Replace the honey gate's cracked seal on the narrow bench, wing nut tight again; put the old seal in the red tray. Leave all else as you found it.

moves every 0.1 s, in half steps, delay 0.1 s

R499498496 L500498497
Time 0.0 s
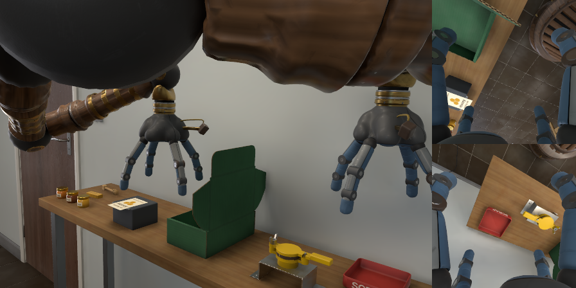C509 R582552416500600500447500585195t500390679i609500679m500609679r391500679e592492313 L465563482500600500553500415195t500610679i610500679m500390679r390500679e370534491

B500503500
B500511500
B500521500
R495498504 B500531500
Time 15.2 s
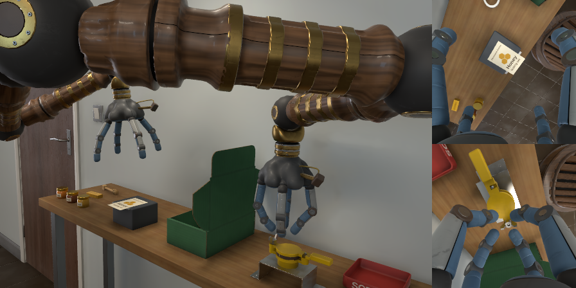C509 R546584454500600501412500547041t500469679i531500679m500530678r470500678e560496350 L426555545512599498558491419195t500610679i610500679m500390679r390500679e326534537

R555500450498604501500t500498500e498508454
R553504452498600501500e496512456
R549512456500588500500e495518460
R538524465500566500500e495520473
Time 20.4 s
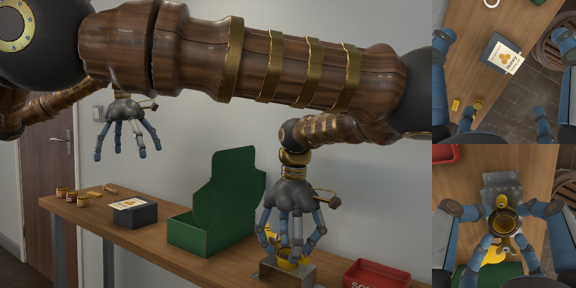C509 R546599453500600500400500500063t500459679i542500679m500541679r458500679e559502353 L426555545512599498558491419195t500610679i610500679m500390679r390500679e326534537

Rt500505500i496500500m500495500r504500500
Rt500501500i496500500m500498500r504500500
Ri496500500m500500499r504500500
Rt500502499i499500500m500498499r501500500
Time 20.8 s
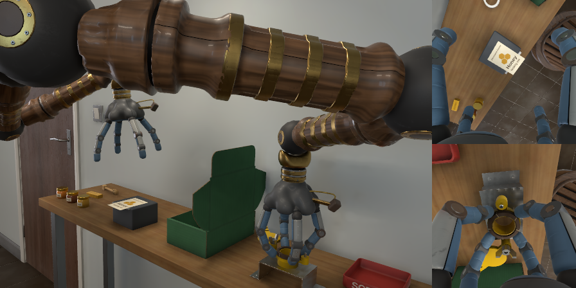C509 R546599454500600500400500500056t500462679i538500679m500538679r462500679e559502353 L426555545512599498558491419195t500610679i610500679m500390679r390500679e326534537

Rt500508497i493500497m500491497r507500497
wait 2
R500492497t500506498
R500486497
R499478498t500506498i493500498m500492497r507500498
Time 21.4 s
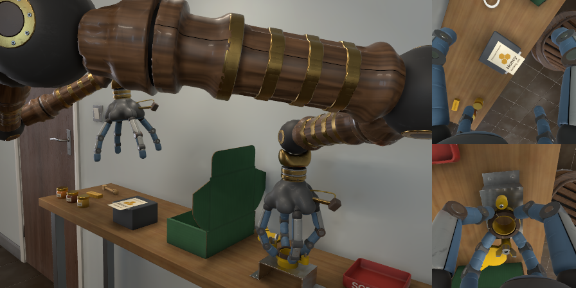C509 R546598454500600500400500500053t500464679i537500678m500537679r463500678e559502353 L426555545512599498558491419195t500610679i610500679m500390679r390500679e326534537

R497470497t500507497i492500497m500490496r508500497
R499470496t500506498m500491497
R499476496t500503499i496500499r503500499
R500484497t500502499i497500499m500497499r503500499
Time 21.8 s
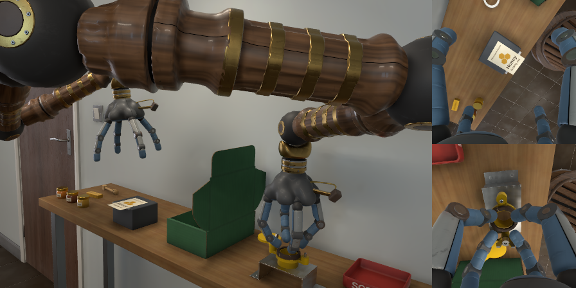C509 R546592454500600500400500500037t500471676i529500676m500527675r471500676e560499352 L426555545512599498558491419195t500610679i610500679m500390679r390500679e326534537

Rt500499502i502500503m500503503r498500503
Rt500499503i502500504m500502504
Ri501500503m500502503r498500503
Rt500503501i497500501m500497501r502500501
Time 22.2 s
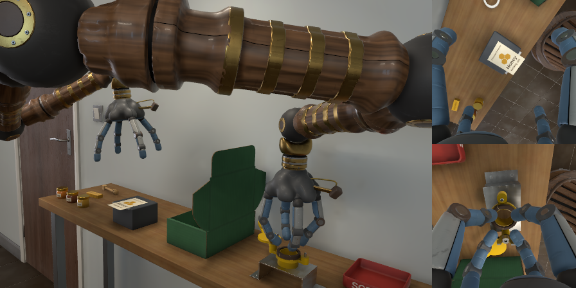C509 R546591454500600500400500500039t500470679i530500679m500529679r469500679e560498352 L426555545512599498558491419195t500610679i610500679m500390679r390500679e326534537

Rt500505500i495500500m500495500r504500501
Rt500505500i495500500m500495500r505500500
Rt500505500i495500500m500495500r505500500
Rt500505500i494500500m500495500r506500500
Rt500505500i494500500m500495500r505500500
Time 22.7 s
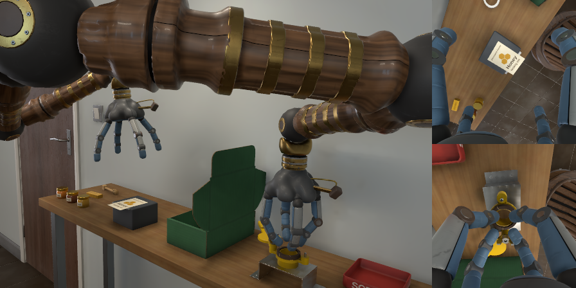C509 R546591454500600500400500500028t500476679i525500679m500524679r474500679e560498352 L426555545512599498558491419195t500610679i610500679m500390679r390500679e326534537

Rt500505500i494500500m500495500r506500500
Rt500505500i494500500m500494500r506500500
Rt500505500i494500500m500494500r506500500
Rt500505500i494500500m500494500r506500500
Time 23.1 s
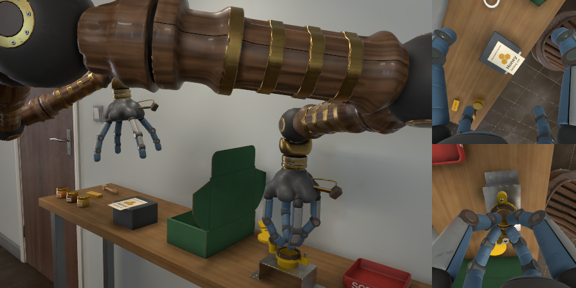C509 R546591454500600500400500500016t500483679i518500680m500518679r481500679e560498352 L426555545512599498558491419195t500610679i610500679m500390679r390500679e326534537

Rt500505499i493500499m500494499r506500499
Rt500505499i493500499m500494499r506500499
Rt500505500i494500499m500494499r506500499
Ri493500499m500494500r505500500
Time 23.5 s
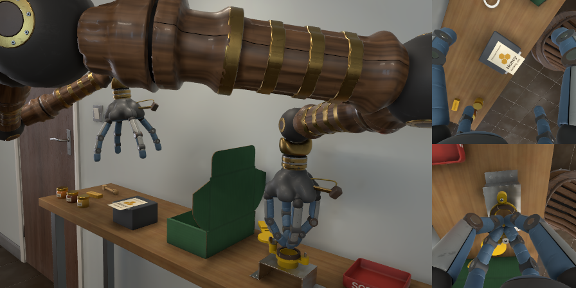C509 R546591454500600500400500500005t500488679i512500680m500512679r487500679e560498352 L426555545512599498558491419195t500610679i610500679m500390679r390500679e326534537

Rt500495500i505500499m500505500r496500500
Rt500489499i511500498m500511499r490500499
R499506498t500483499i517500498m500517498r485500498
R497520497t500482500i520500500m500520500r481500500
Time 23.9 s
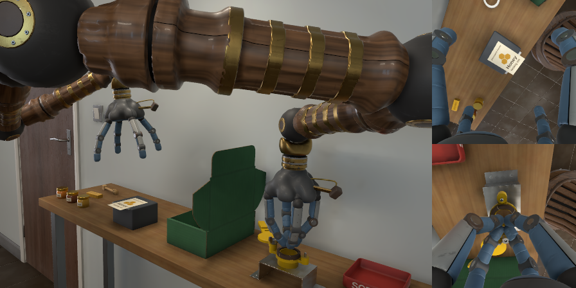C509 R546591454500600500400500500016t500482679i517500679m500517679r483500679e560499352 L426555545512599498558491419195t500610679i610500679m500390679r390500679e326534537

R499530496t500482500i520500500m500520500r480500500
R500530497t500485500i517500501m500517501r483500501
R499526498t500502500i497500500m500499501r501500501
R497524497t500506500i496500500m500501503r498500503
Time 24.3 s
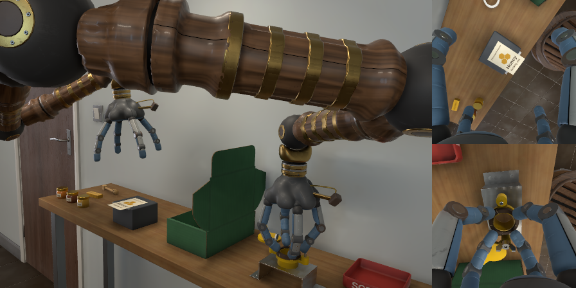C509 R546596454500600501400500500051t500461679i539500679m500531675r470500675e559502352 L426555545512599498558491419195t500610679i610500679m500390679r390500679e326534537

Rt500506500m499503504
Rt500500499i500500499m498508503r499502503
hold
hold
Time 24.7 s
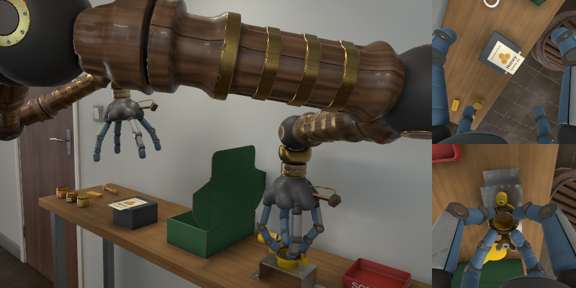C509 R546596454499600501400499500045t500465679i535500679m502530676r472499676e559502352 L426555545512599498558491419195t500610679i610500679m500390679r390500679e326534537

hold
Ri500499500r499501503
Ri500499500r498501504
Rr494501503
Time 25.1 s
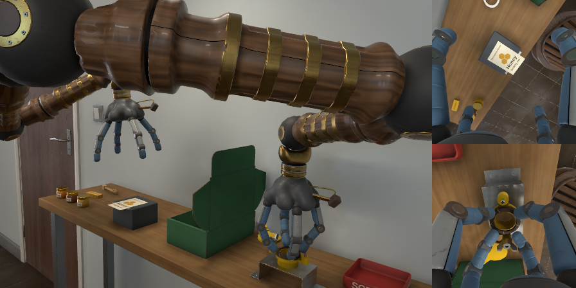C509 R546596455500600502400500500052t500465679i537501679m500536679r474499675e559502352 L426555545512599498558491419195t500610679i610500679m500390679r390500679e326534537

Rt500505498i492499497m500493497r500501501
hold
hold
hold
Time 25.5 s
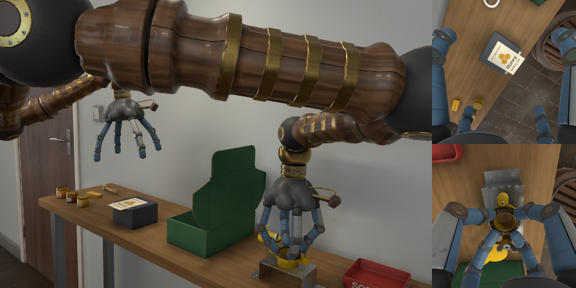C509 R546596454500600502400500500046t500467678i535501677m499532677r476500673e559502352 L426555545512599498558491419195t500610679i610500679m500390679r390500679e326534537

R499518493
R499516493t500502499i496499499
R499504493t500501500i498500500m500499500r499500501
R499490493t500499500i501500500m500501500r499500500
R499488496t500498500m500502500
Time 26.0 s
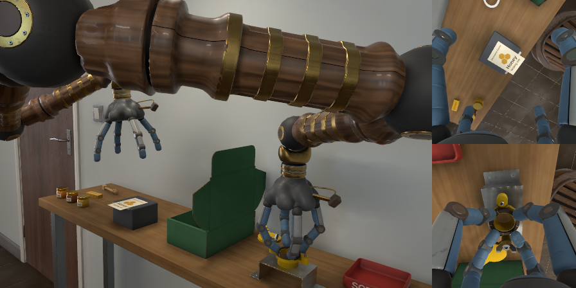C509 R546596454500600501400500500045t500468677i533501677m499532676r475500674e559502352 L427555545512599498558491419195t500610679i610500679m500390679r390500679e326534537

R497490497t500497500i504500500m500503500r498500499
Rt500492501i508500501m500508501r488500503
Ri506499501m501508502r486500504
Rt500494501i505499501m501507502r487500504
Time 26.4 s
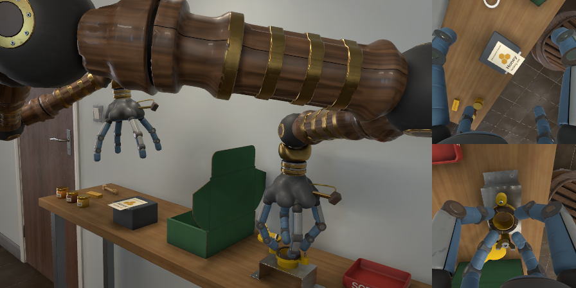C509 R546594453500600500400500500058t500460678i540501678m499538677r467500676e559501352 L426555545512599498558491419195t500610679i610500679m500390679r390500679e326534537

Rr492500503
Rm500502501r495500502
R500500497t500499500
R500506497m500501500e500500506
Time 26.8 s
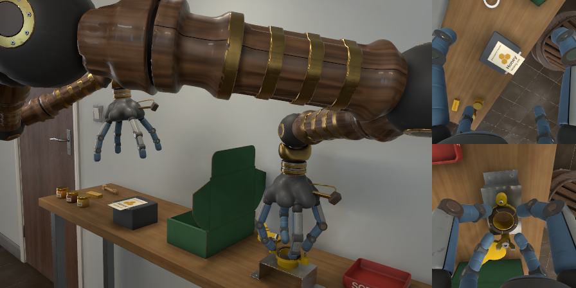C509 R546595454500600500400500500064t500458679i542500678m500542679r459500679e559501352 L426555545512599498558491419195t500610679i610500679m500390679r390500679e326534537

R499516496i501500501r499500500e499504508
R499518498
R499516498
R500510497
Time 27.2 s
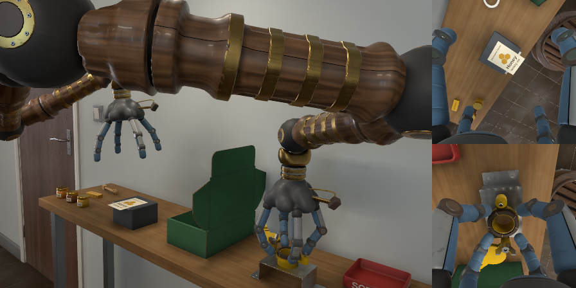C509 R546598454500600500400500500065t500457679i543500679m500542679r458500679e559502353 L426555545512599498558491419195t500610679i610500679m500390679r390500679e326534537

hold
hold
Rt500502500i497500500m500498500r502500500
Rt500505500i494500500m500496500r505500500
Rm500496500
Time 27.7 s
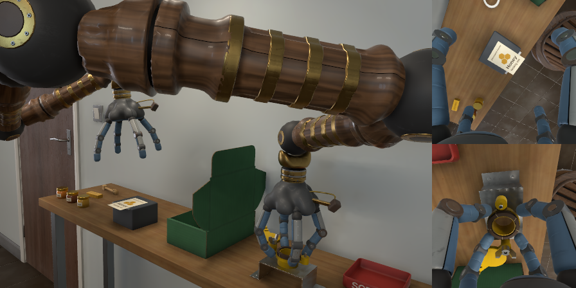C509 R546599454500600500400500500062t500459679i541500679m500541679r459500679e559503353 L426555545512599498558491419195t500610679i610500679m500390679r390500679e326534537

Rt500505500i494500500m500496500r505500500
Rt500499500i494500500m500495500r500501500
Rt500499500i499500499
Rt500507498i490500496m500492497r510500497
Rt500523490i468500484m500471485r532500485
Ri469500484r531500485
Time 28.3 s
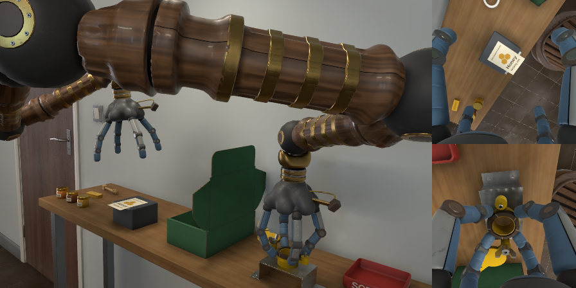C509 R546599453500600500400500500054t500462679i536500679m500536679r462500679e559503353 L426555545512599498558491419195t500610679i610500679m500390679r390500679e326534537

R500500497500498500500t500517492i475499488m500477489r525500488
Ri475499488m500476489r525500488
Rt500517492i474499487m501475488r526500487
R499500498500500500500t500518491i472499486m501474487r528500486
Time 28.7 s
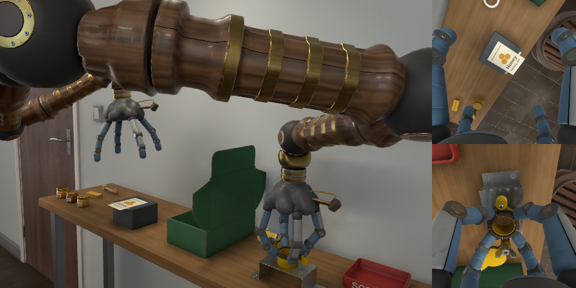C509 R546599454500600500400500500051t500464678i535501678m500535678r464500678e559503353 L426555545512599498558491419195t500610679i610500679m500390679r390500679e326534537

hold
R497498497t500520491i470499485m501472486r530501485
R497494497t500520490i469499484m501471485r531501484
R500490497
R500488497t500522489i467499482m500469483r532500482
R500488497i466500481m500468483r533500482
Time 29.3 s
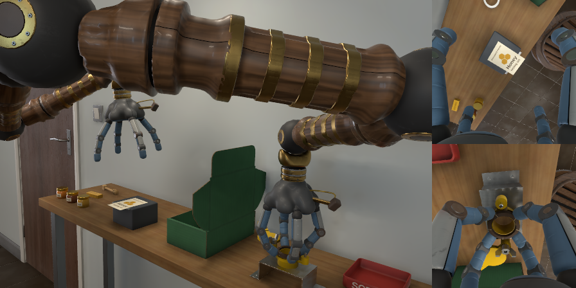C509 R546598454500600500400500500051t500465678i535500678m501535678r464501678e559502353 L426555545512599498558491419195t500610679i610500679m500390679r390500679e326534537

R497488497t500523488i465500480m499467482r534500481
R497490497
R500492497t500524487i463500478m499466480r535500480
R500492497t500525487i462500478m499464480r536499479
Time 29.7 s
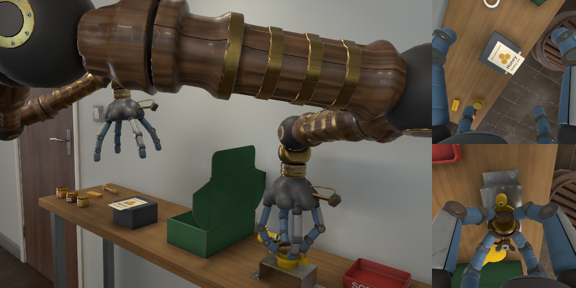C509 R546596454500600500400500499050t500465678i534500678m500535678r465501678e559501353 L426555545512599498558491419195t500610679i610500679m500390679r390500679e326534537

R499490498t500525487i462500477m500463479r537499478
R499490498t500526486i461500476m500463478r538499477
R499488496t500527486i460500476m500462478r539500477
R499486496t500527485i459501475m500461477r540500476
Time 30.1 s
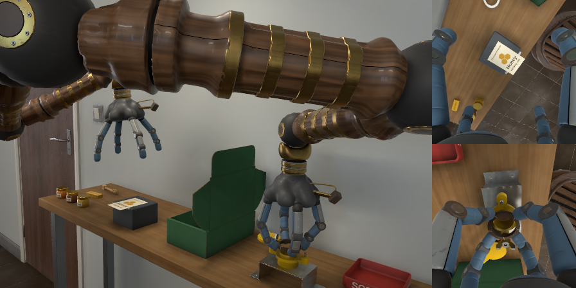C509 R546594454500600500400500499050t500465677i534500678m500535677r465501678e560500352 L426555545512599498558491419195t500610679i610500679m500390679r390500679e326534537

R500484497t500528485i459501474m500460476r541499475
R500488497t500529484i458501473m500459475r542499474
Ri457500473m500458474r543499473
Rt500530483i456500472m500457473r544500472
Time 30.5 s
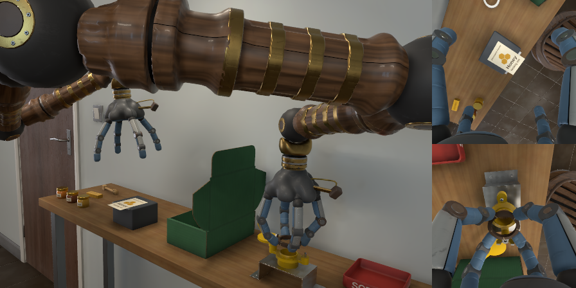C509 R546591453500600500400500499050t500465677i534501678m500535677r465501678e560499352 L426555545512599498558491419195t500610679i610500679m500390679r390500679e326534537

Ri455499470m500457472r545500471
R499496498t500531482i454499470m500456472
R500476497i454500469m500455471r546500470
R506452498t500532481i453501468m500454470r547500469e503468500
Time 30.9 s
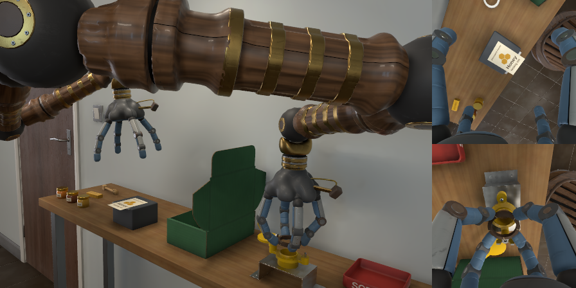C509 R546590454500600500400500499050t500466677i534500678m500535677r465501678e560498352 L426555545512599498558491419195t500610679i610500679m500390679r390500679e326534537

R543448495t500533481i452501467m500453469r548500468
R584460494500498500500t500534480i451501466m500453468r549500467
R611480492500496500500t500534479i451500465m500452467r549499466
R623494493500494500500t500535479i450500464m500451466r550499465e500498503
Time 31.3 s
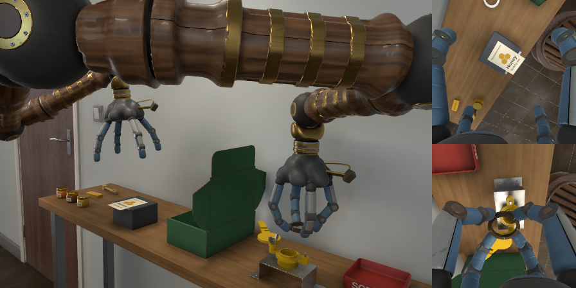C509 R559581453500600500400500498049t500466677i534501678m500535677r465502678e560493350 L426555545512599498558491419195t500610679i610500679m500390679r390500679e326534537

R624498491500494500500e500498516
R623500493e500504521
R617514492502496499500e499516527
R607532493e497526534
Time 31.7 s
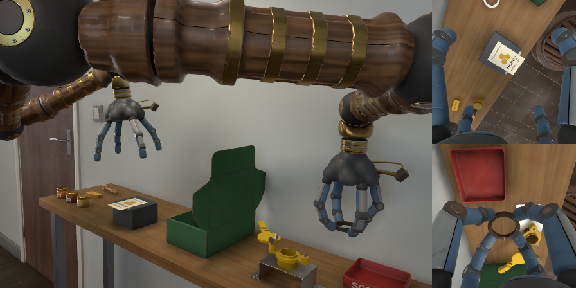C509 R587581452499600500400499495049t500466677i534501678m501535677r465501678e560494353 L426555545512599498558491419195t500610679i610500679m500390679r390500679e326534537

R574556495500498497500t500535478i449501463m499450465r550500464e496534535
R540576495
R515576495
R503558497
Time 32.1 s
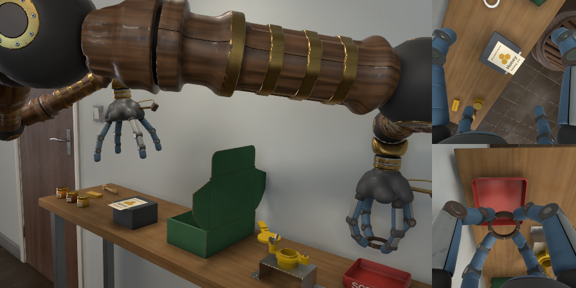C509 R601595451498600499400498493049t500466677i534502678m499535677r465502678e559503359 L426555545512599498558491419195t500610679i610500679m500390679r390500679e326534537

R497532497
R496510498
Ri450498464m501450465
hold
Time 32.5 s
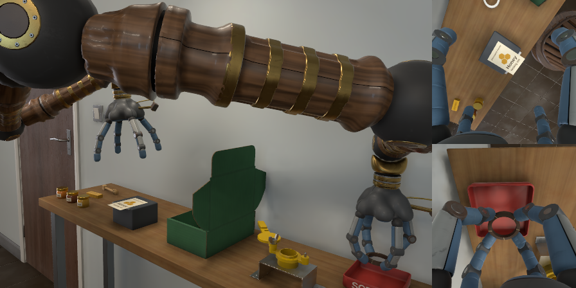C509 R601601451500600500400500493049t500466677i534504677m499535677r465501678e559505359 L426555545512599498558491419195t500610679i610500679m500390679r390500679e326534537

R500502497
R506520498502498499500
R509540498e494522518
R507550496e493524519
